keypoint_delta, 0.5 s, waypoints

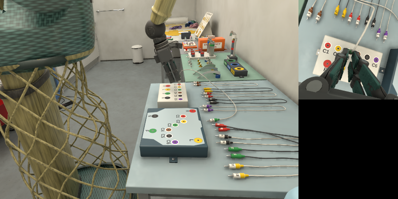R 94 319 882, 33 94 -4, -8 -1 -100, 11. Base. Camera 424, -3 43 90, 100 7 0

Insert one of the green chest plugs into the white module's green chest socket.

R496512499509497489510497511 B500500500
